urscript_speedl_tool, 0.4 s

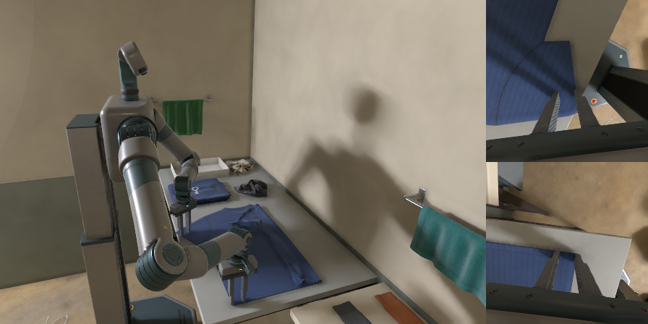R -2 882 903, 0 100 0, -94 0 -33, 33. L -267 882 1329, -1 100 0, -63 0 -77, 33. Base. Camera 900, 1 36 93, 100 -2 0

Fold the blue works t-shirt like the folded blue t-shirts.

speedl(in_tool([0.000, 0.002, 0.008, 0.00, 0.00, 0.00]), a=5) # right
rq_move(189) # right
speedl(in_tool([0.002, 0.001, 0.005, 0.00, 0.00, 0.00]), a=5) # left
rq_move(190) # left
set_base([0.000, 0.000, 0.000])
